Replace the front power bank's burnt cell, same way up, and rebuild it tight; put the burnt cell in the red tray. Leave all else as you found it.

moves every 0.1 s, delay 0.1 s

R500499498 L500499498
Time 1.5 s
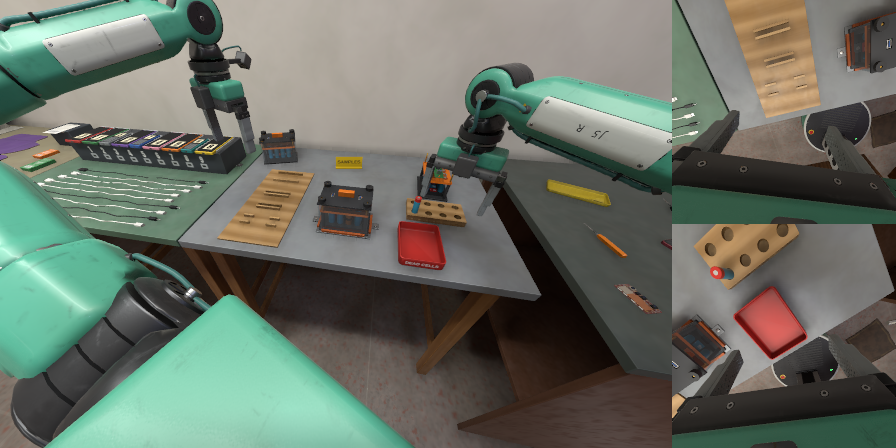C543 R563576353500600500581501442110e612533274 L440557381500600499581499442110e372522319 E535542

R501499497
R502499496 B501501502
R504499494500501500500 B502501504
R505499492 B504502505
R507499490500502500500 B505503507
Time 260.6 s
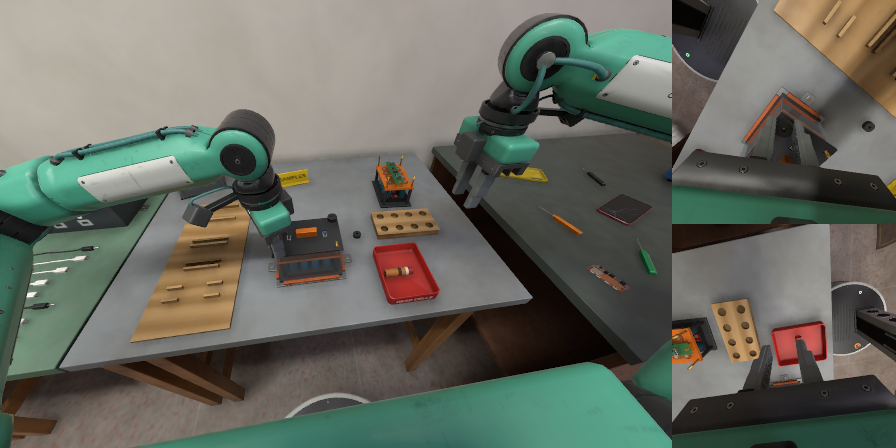C545 R559567336500600500515500401031e641530296 L470590322500600499444501583021e379553309 E492545

L499499500500499500510
L499499500500499500508
hold
L500500498501500500500
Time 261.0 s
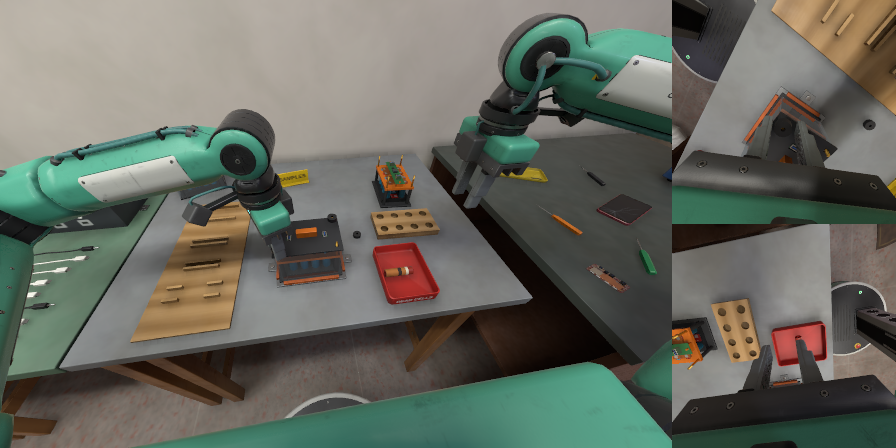C545 R559567336500600500515500401031e641530296 L469590322500600499446501584029e379553309 E492545

L500499498501496500500
L500499499500475500500
L500500499500453500500e498490498
L499500499500443500500
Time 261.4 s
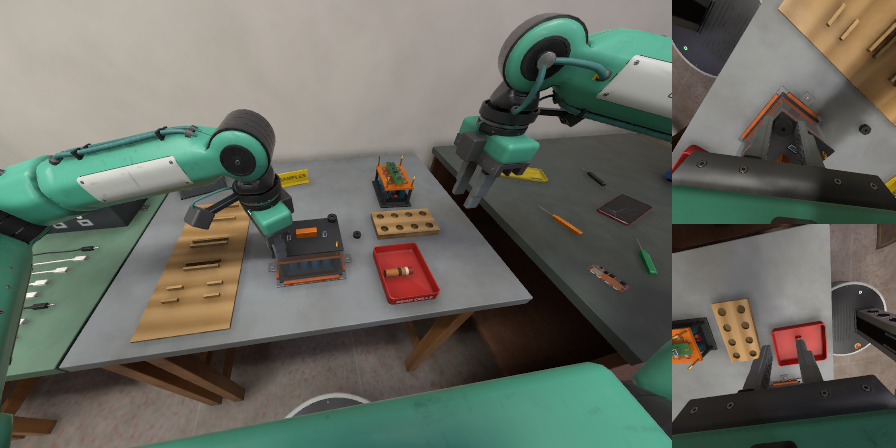C545 R559567336500600500515500401031e641530296 L470590322500600499433501574029e379552309 E492545

L499498498500440500500
L499499499500440499500e498490497
L499499499500441499500
L499499499500440500500
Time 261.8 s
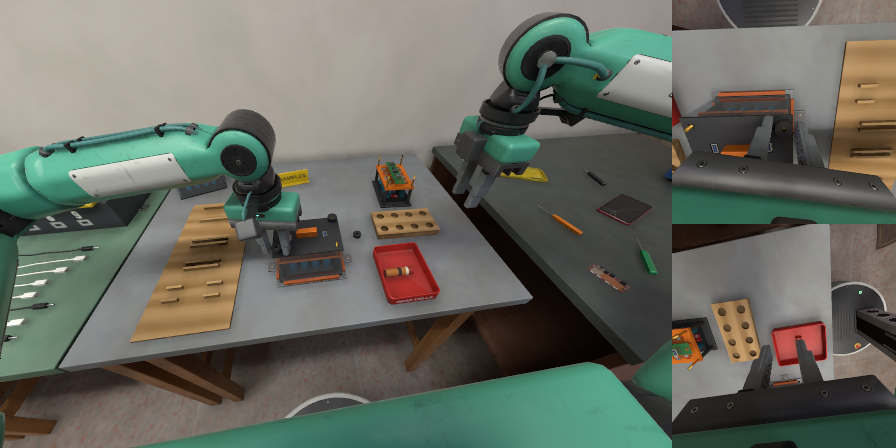C545 R559567336500600500515500401031e641530296 L470590322500600499400500496029e378547308 E492545

L499499499500440500500e501490498
L500499499500441500500
L500500499500441500500e501488498
L499499499500440500500
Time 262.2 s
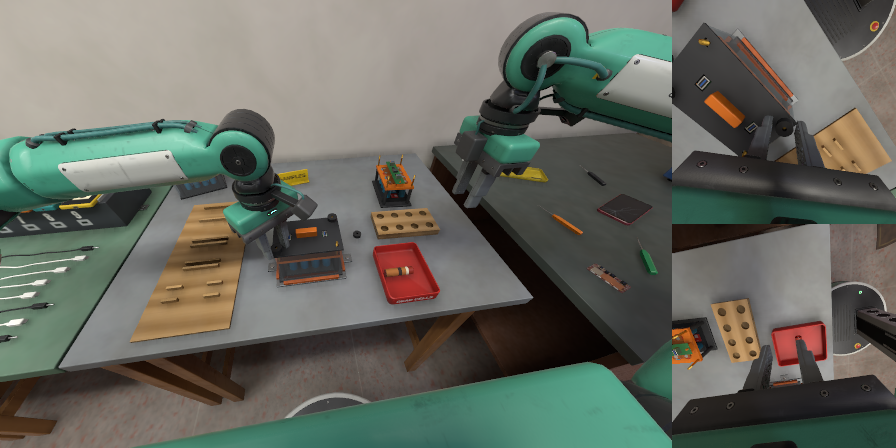C545 R559567336500600500514500401031e641530296 L470590322500600500432500427029e378543307 E492545

L499499499500440499500
L499499499500441499500e500488496
L500499498500441500500
L500499498500441500500
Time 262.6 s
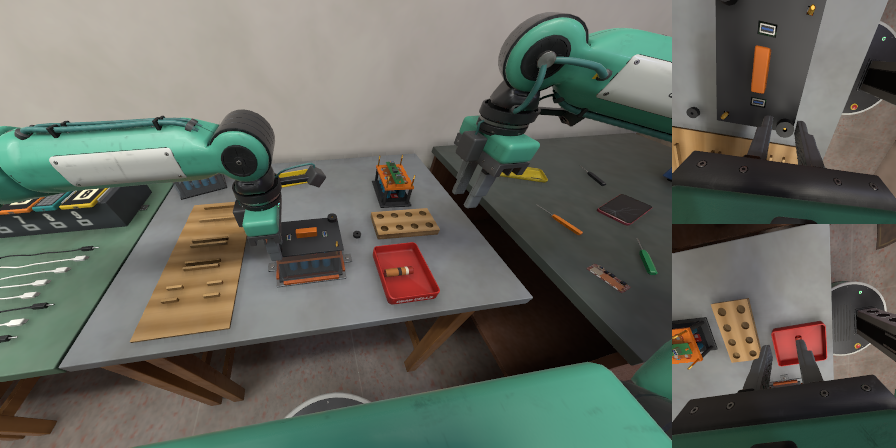C545 R559567336500600500514500401031e641530296 L470590322500600500526500404029e378537305 E492545

L500499499500440500500e501487497
L499500499500440500500
L499499499500441499500e501486495
L499499499500441499500
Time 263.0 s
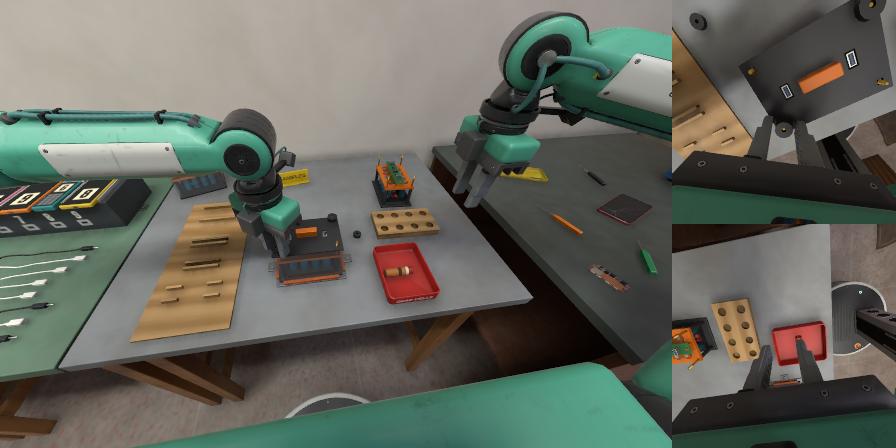C545 R559566336500600500515500401031e641530296 L470590322499600500592501461029e379531304 E492545

L499499499500440500500
L499499498500440500500e503485496
L500499499500441499500
L500499499500441499500e503484494
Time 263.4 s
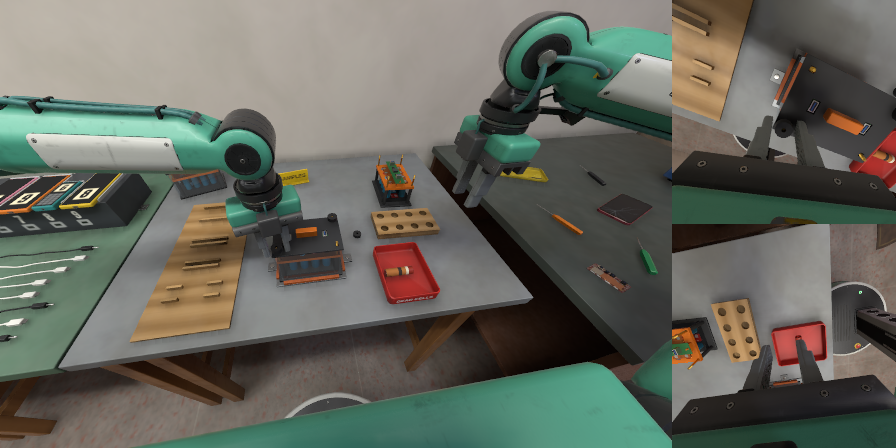C545 R559567336500600500515500401031e641530296 L470590322499600499588501547029e380525302 E492545

L499500499500445500471
L499499499501465500500
L500499498500488500500
L499499498500498500500
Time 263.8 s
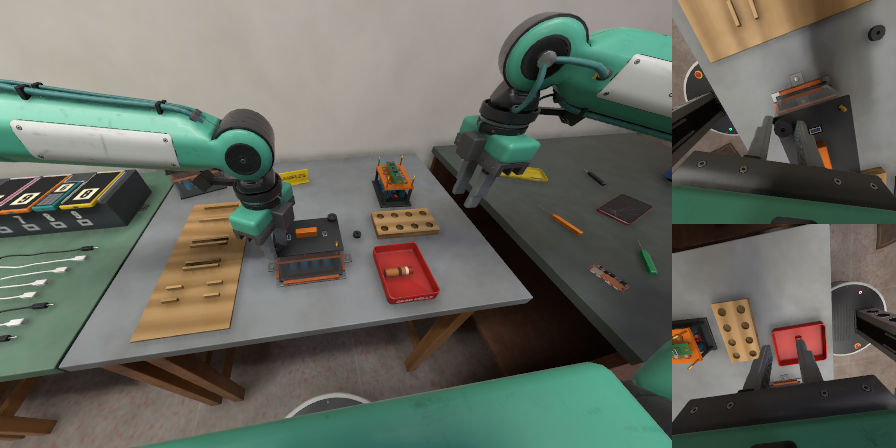C545 R559567336500600500515500401031e641530296 L470590322500600499533501594029e381519300 E492545

hold
hold
L499499499500504500500
L499499499500525500500
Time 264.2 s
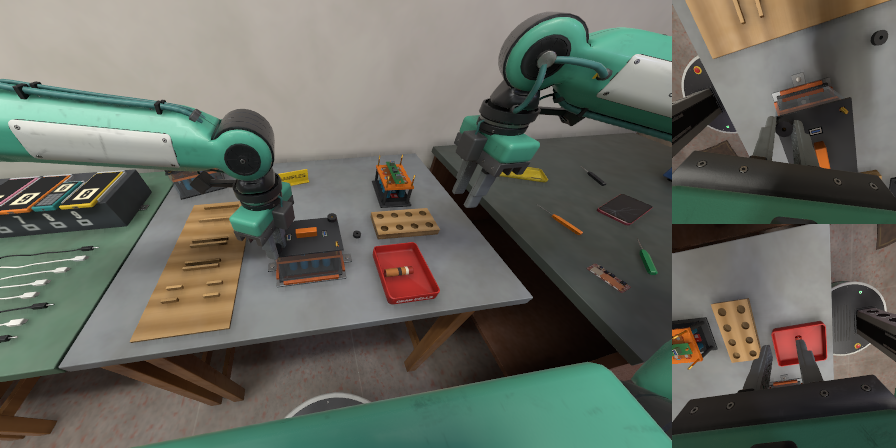C545 R559567336500600500515500401031e641530296 L470590322500600499531501595021e381519300 E492545

L499500499500548500500e497514505
L499500500500558500500
L499499500500559500500
L499500500500559500500e498516506
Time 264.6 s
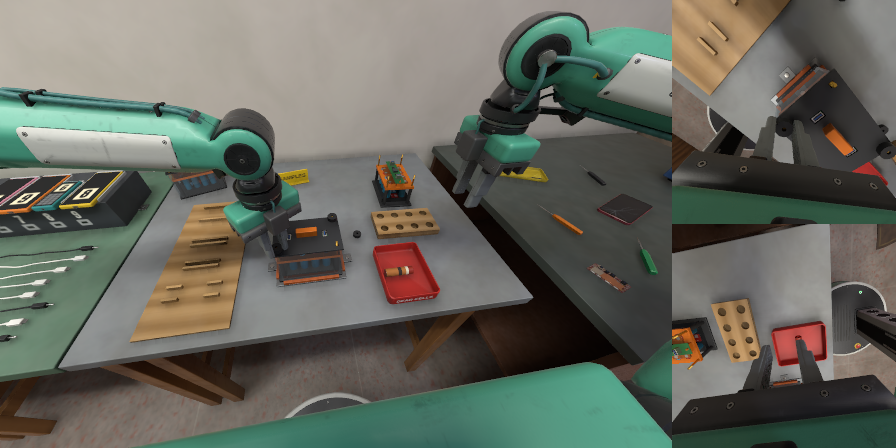C545 R559566336500600500515500401031e641530296 L470590322500600499579501561021e380523301 E492545

L499500500500559500500
L499500500501559500500
L499500500500560500500e499515505
L499500500500559500500
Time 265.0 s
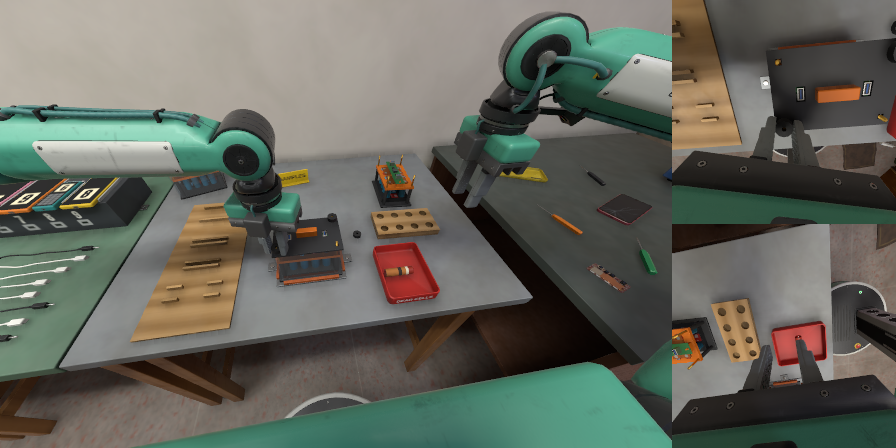C545 R559566336500600500515500401031e641530296 L470590322500600499597500476021e379531304 E492545

L500500500501559500500
L500500500501560500500e500513504
L500500500501560500500
L500500500501560500500
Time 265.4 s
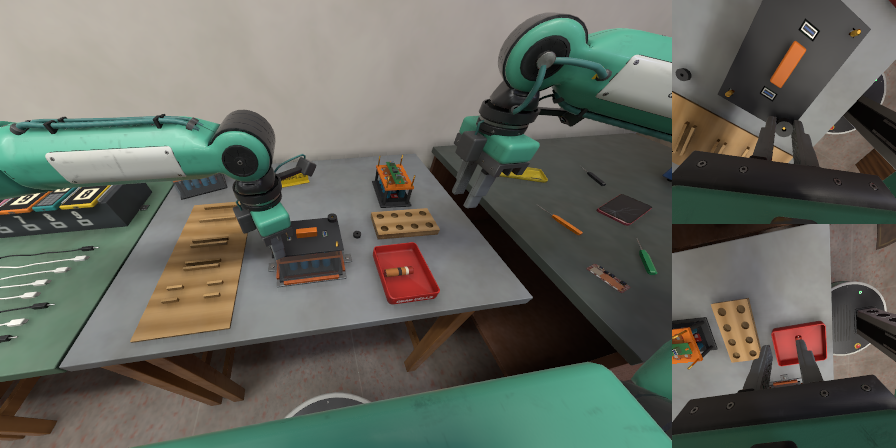C545 R559567336500600500515500401031e641530296 L470591322500600499542499409021e378536305 E492545

L500499500501560500500e500512503
L500500500501559500500
L500500500501559500500
L500500499501560500500e501512503
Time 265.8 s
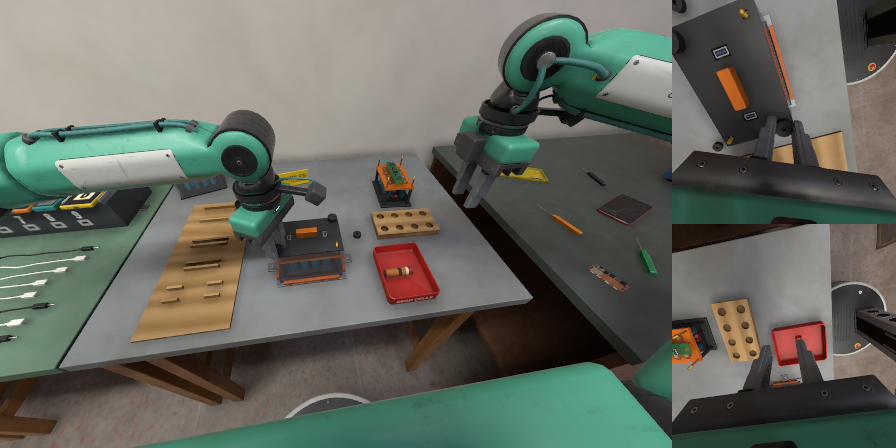C545 R559567336500600500515500401031e641530296 L470591322500600499456499410021e378542307 E492545

L500499499501560500500
L500499499501560500500
L499500499501560500500e501511502
L499500499500560500500
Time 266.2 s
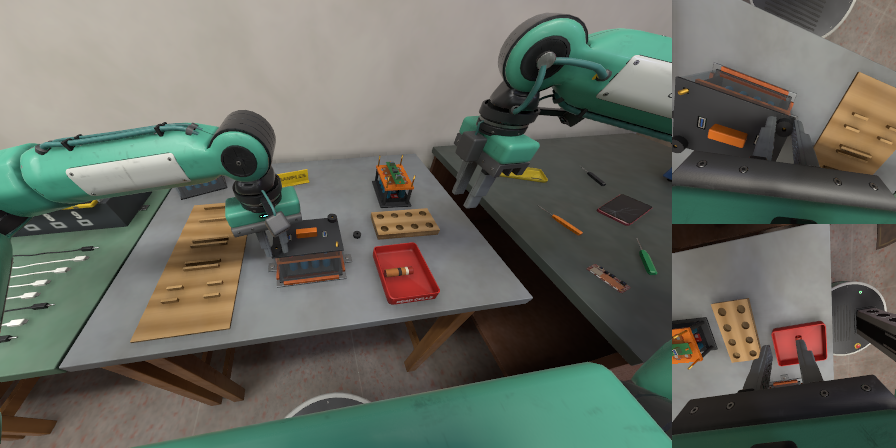C545 R559567336500600500515500401031e641530296 L470591322500600499402500479021e379547308 E492545

L499500499500559500500
L499500499500559500500e502509502
L499500499500555500500
L499500499500535500500
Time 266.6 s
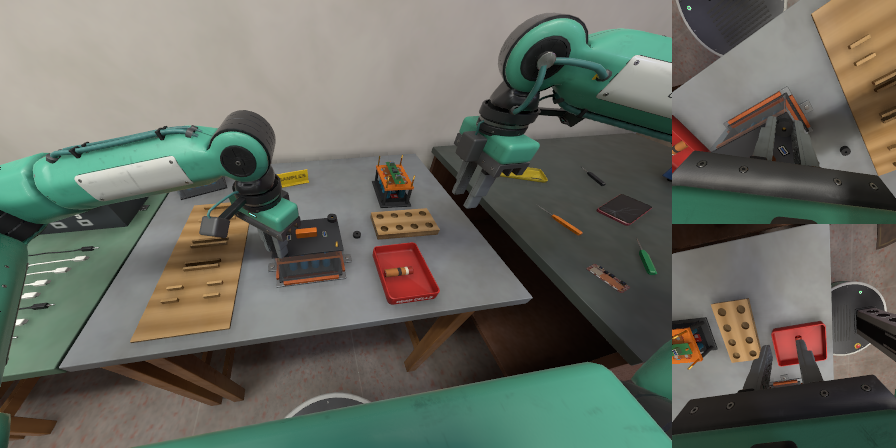C545 R559567336500600500514500401031e641530296 L470591322500600499423501563021e379551309 E492545

L499499499500512500500
hold
hold
L499499499500500500510
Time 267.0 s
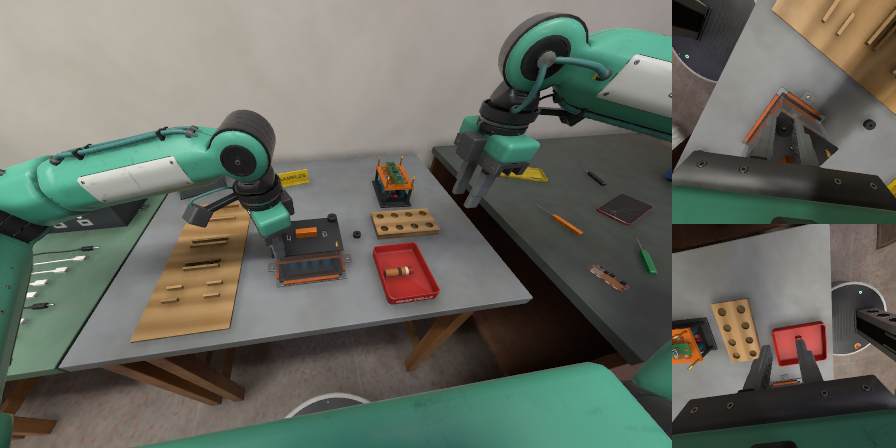C545 R559567336500600500515500401031e641530296 L470591322500600499446501584021e379553309 E492545

L499499499500500500508
hold
L499500499
L499500499500486500500
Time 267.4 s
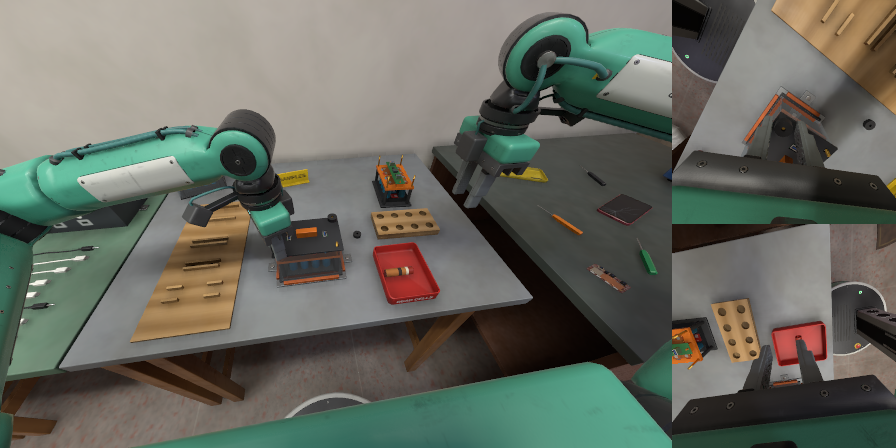C545 R559567336500600500515500401031e641530296 L470590322500600499446501584029e379553309 E492545

L500499499500463500500
L500499499500447500500e498490498
L499499499500441500500
L499499499501439500500
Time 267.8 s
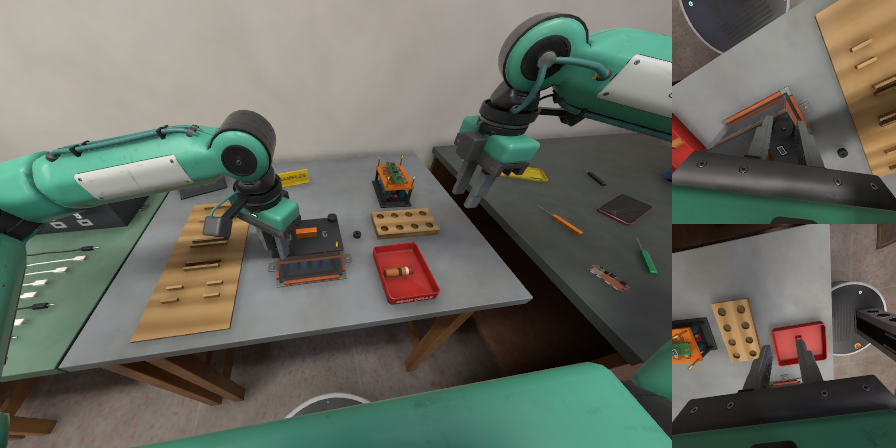C545 R559567336500600500515500401031e641530296 L470591322500600499414501551029e379550309 E492545

L499500499501440500500e497490497
L499499499500441499500
L500499499500440499500
L500499499500441500500e500488498
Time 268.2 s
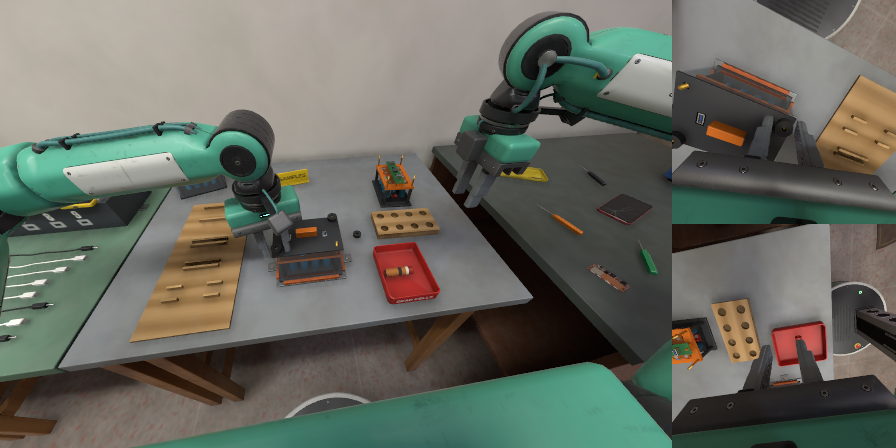C545 R559566336500600500515500401031e641530296 L470590322501600500412500453029e378546307 E492545

L499499498500441500500
L499499499500440500500
L499500499500440499500e500489497
L500499499500440499500
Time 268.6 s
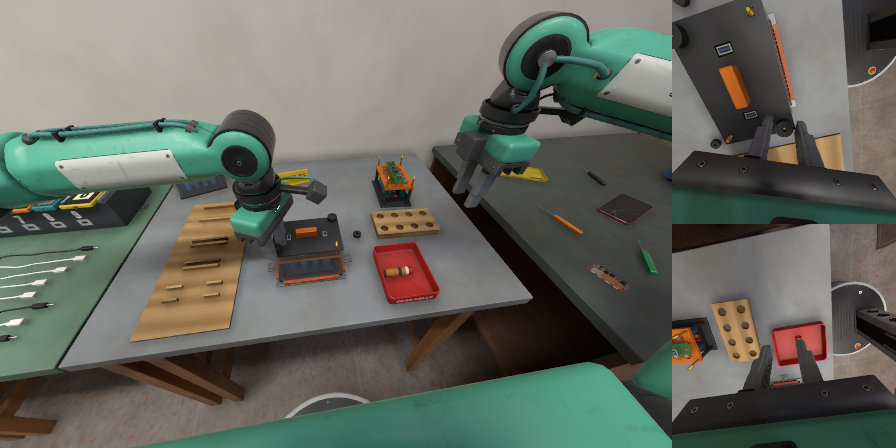C545 R559566336500600500515500401031e641530296 L470591322500600500481500402029e378541306 E492545

L499499498500440500500
L499499499500440500500e501487497
L499499499500441499500
L500499499500441499500e501486496
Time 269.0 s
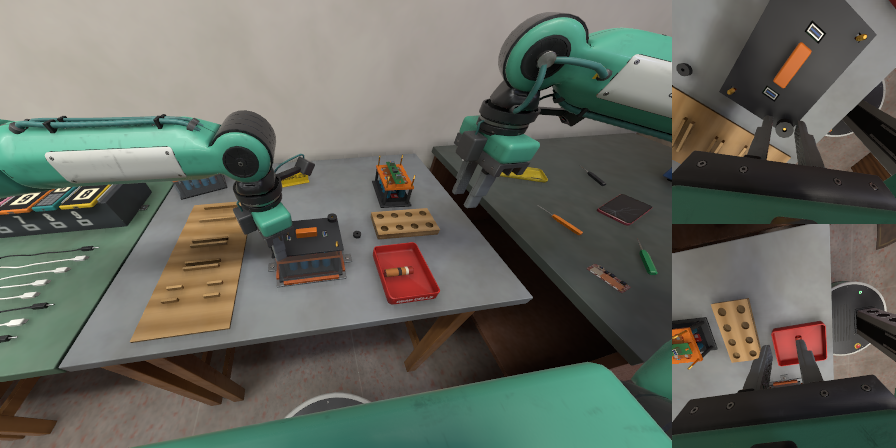C545 R559567336500600500515500401031e641530296 L470591322500600500565500424029e378535305 E492545

L500499499500440500500
L500499499500441500500
L499499499500441499500e501487495
L499499499500440499500
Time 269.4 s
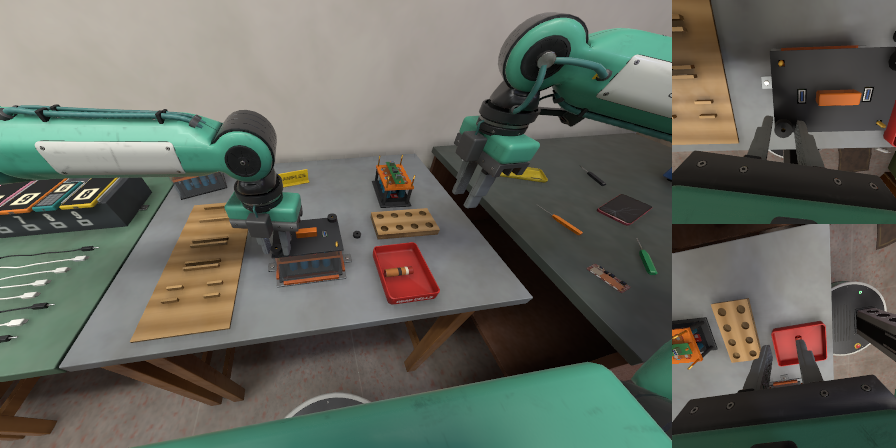C545 R559567336500600500515500401031e641530296 L470591322499600499600501504029e379529303 E492545

L499499498500441500500
L499500498500441500500e503485495
L500499499500441499500
L500499499500453499471
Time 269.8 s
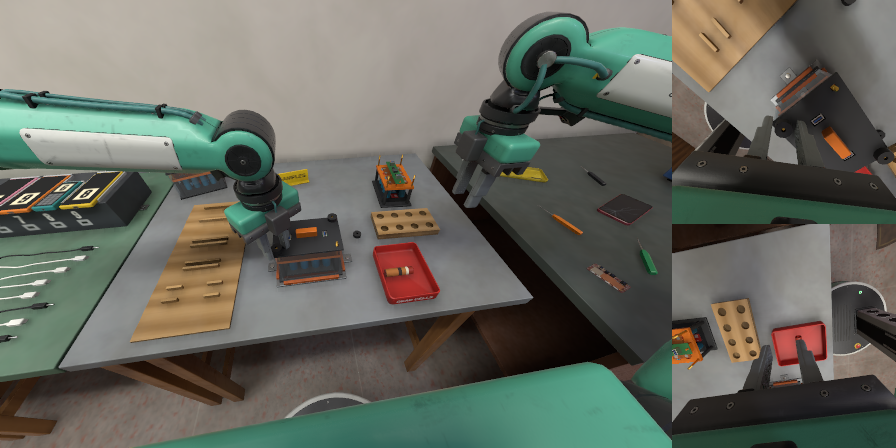C545 R559567336500600500515500401031e641530296 L470591322500600499559501581029e380523301 E492545

L499499499500478500500
hold
hold
L499499499501514500500
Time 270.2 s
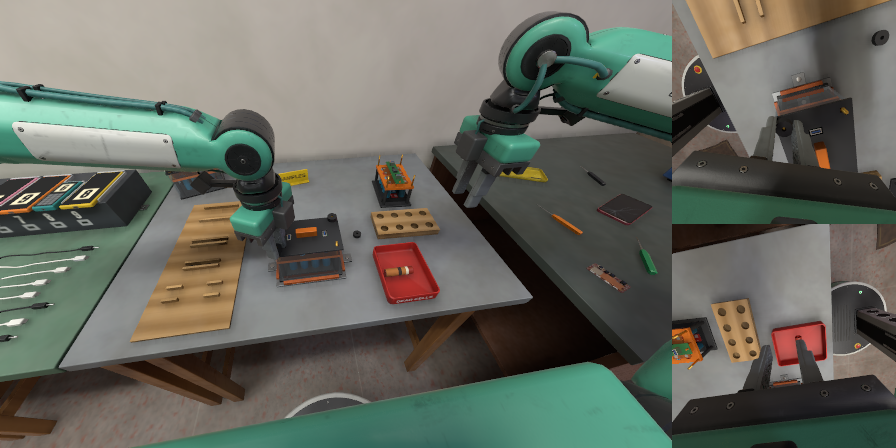C545 R559566336500600500515500401031e641530296 L470590322500600499531501595020e381520300 E492545

L499499499501538500500e498508503
L499499500500555500500
L499499500500560500500
L499499500500560500500e497517506
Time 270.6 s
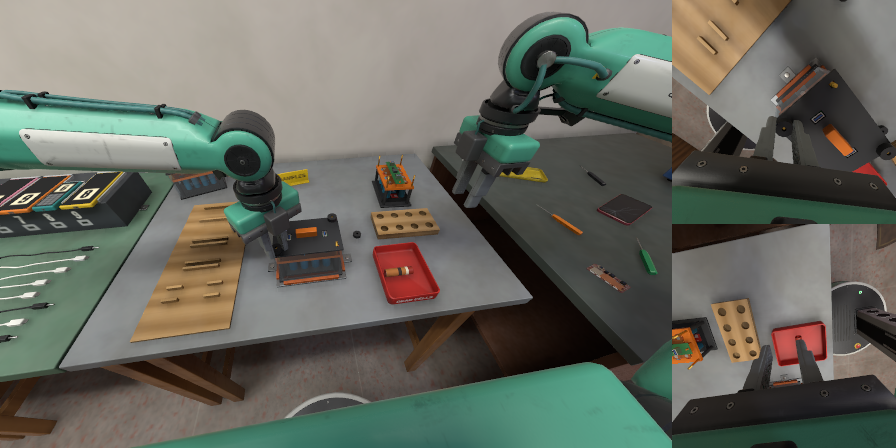C545 R559567336500600500515500401031e641530296 L470591322500600499579501562020e380523301 E492545

L499500500501560500500
L499500500501559500500
L499499500500560500500e499514504
L499499500500559500500
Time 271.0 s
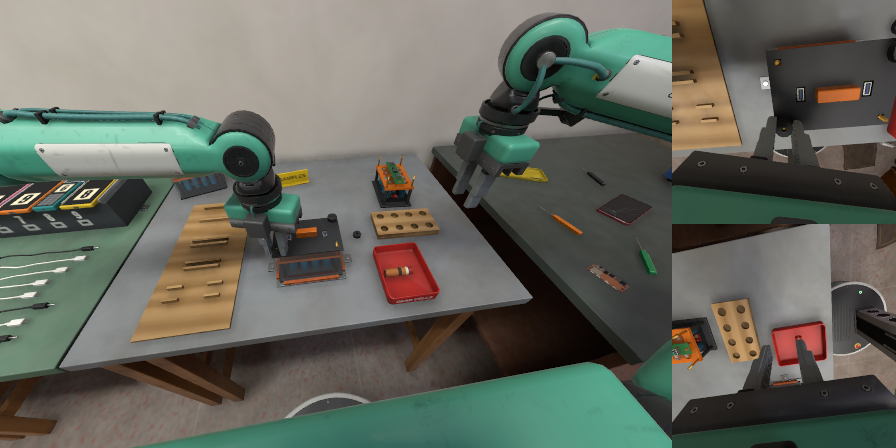C545 R559567336500600500515500401031e641530296 L470591322500600499597500477020e379530304 E492545

L499499500501560500500
L499500500501560500500e500513504
L499500500501560500500
L500499500501559501500
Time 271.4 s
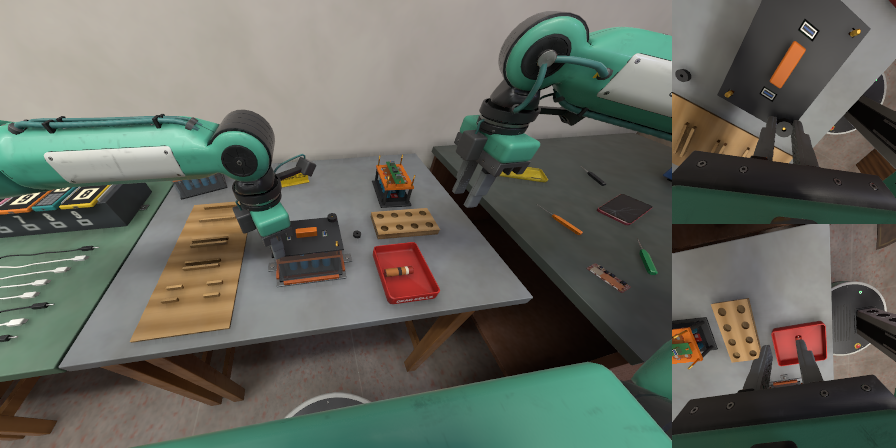C545 R559566336500600500515500401031e641530296 L470591322500600500542499409020e378536305 E492545

L500499500501559501500
L500499500501560500500e500512503
L499499500501560500500
L499499500501560500500
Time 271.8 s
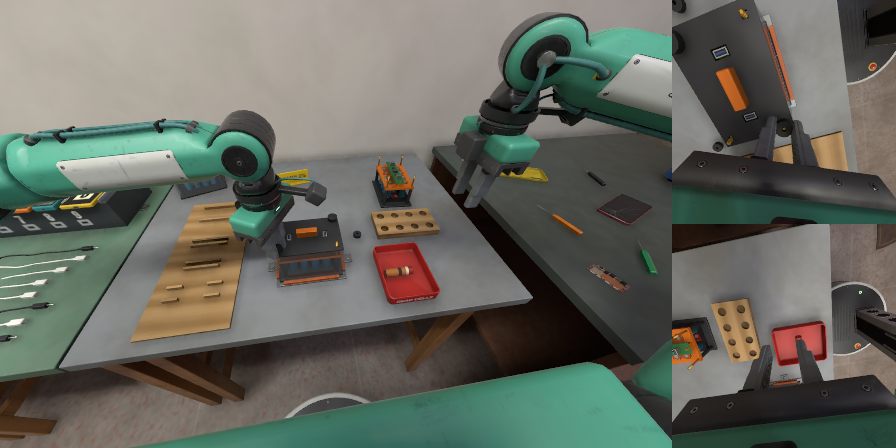C545 R559567336500600500515500401031e641530296 L470591322500600500466500406020e378541307 E492545

L499499500500560500500e499511502
L499499499500559500500
L500500499501560500500
L499500499501561500500e501510502
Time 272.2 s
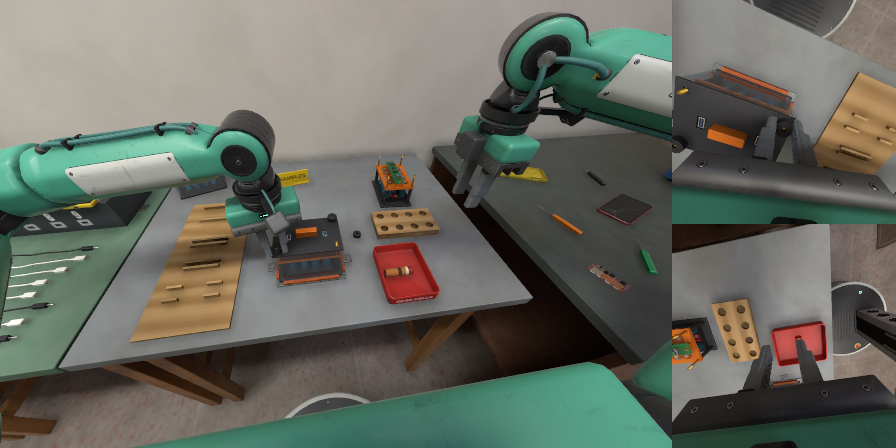C545 R559567336500600500515500401031e641530296 L470591322500600499402500478020e378546308 E492545

L499500499500560500500
L499500499500561500500
L499500499500562500500
L499500499500548500500e500506501
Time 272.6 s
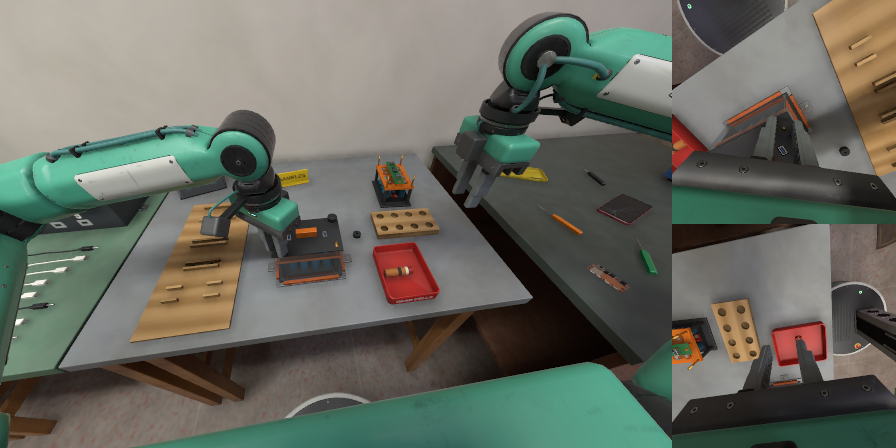C545 R559567336500600500515500401031e641530296 L470591322500600499422501562021e379551309 E492545

L498500499500524500500
L498500499500507500500
hold
hold
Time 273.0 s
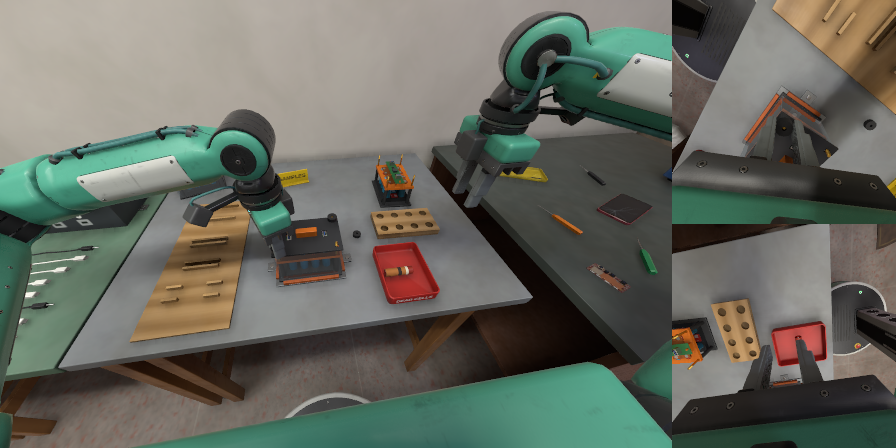C545 R559566336500600500515500401031e641530296 L470590322501600499446501584021e379552309 E492545

L498500499500515500500
L498500499500527500500
L498500499501519500500
L499500500501507500500
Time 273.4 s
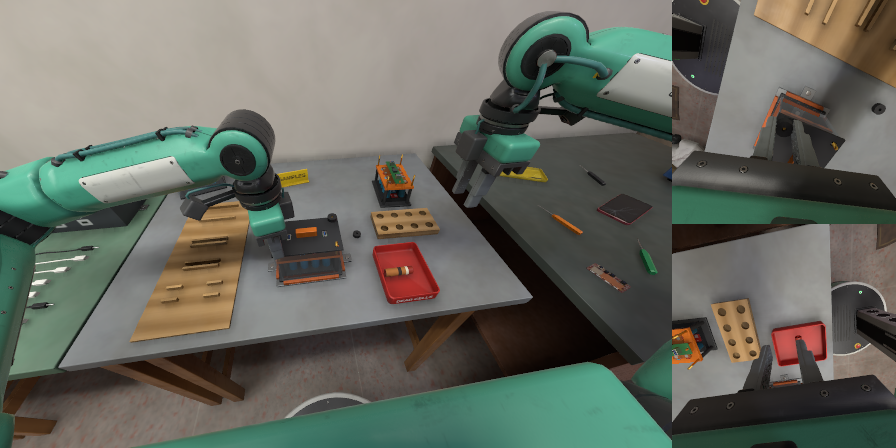C545 R559566336500600500515500401031e641530296 L470590322501600499467501594020e379554309 E492545

hold
hold
L499499499500500500514
hold
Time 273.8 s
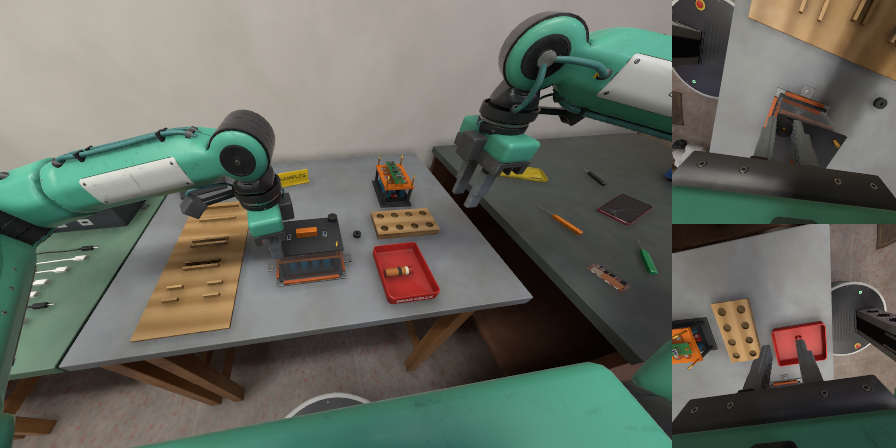C545 R559566336500600500515500401031e641530296 L470590322501600499469501595021e379554309 E492545

hold
hold
L500498499500499500500
L499493499500494500500
L500486499500486500500
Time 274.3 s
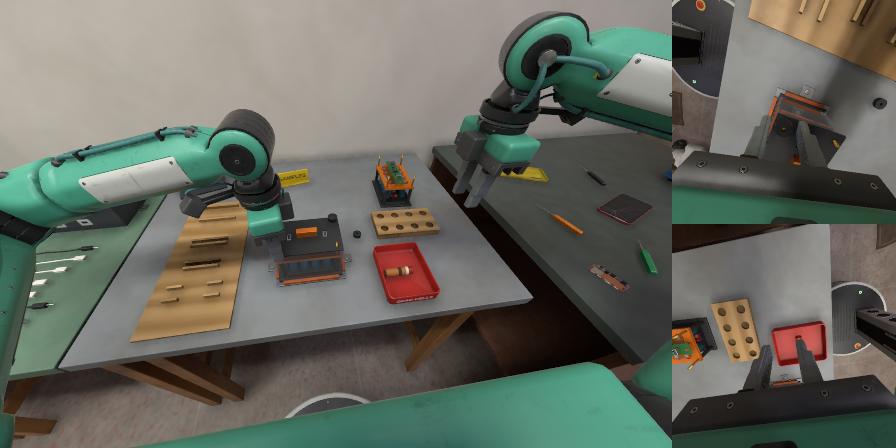C545 R559566336500600500515500401031e641530296 L470590322501600499469501595033e379554309 E492545

L503479501500477500500
L508477505500469500500
L518484513500463500500e518481509
L529494522500459500500e528482514
